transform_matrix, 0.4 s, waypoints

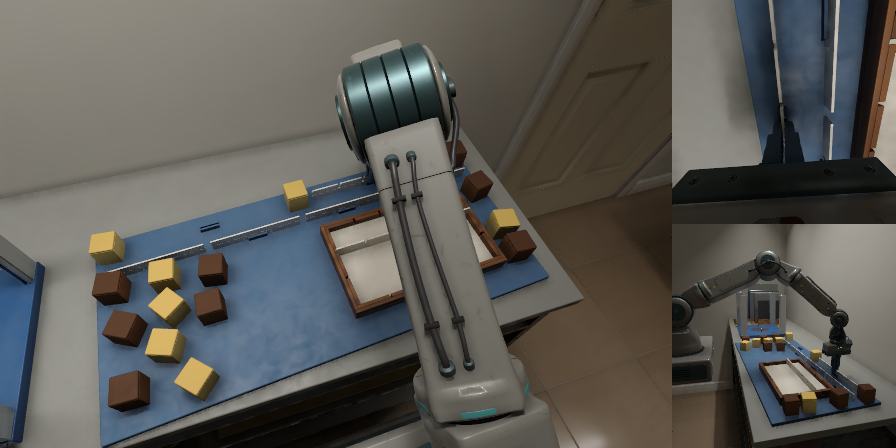R 669 -134 35, 0 0 -100, -100 -5 0, 2. Base. Camera 130 134 696, 54 -18 -82, -31 -95 1
matrix: 0.047 -0.999 0.001 0.669 -0.999 -0.047 0.000 -0.134 0.000 -0.001 -1.000 0.035; gripper: 0.002
base: 0.000 0.000 0.000

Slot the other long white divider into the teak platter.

matrix: 0.047 -0.999 0.001 0.658 -0.999 -0.047 0.001 -0.135 -0.001 -0.001 -1.000 0.071; gripper: 0.000
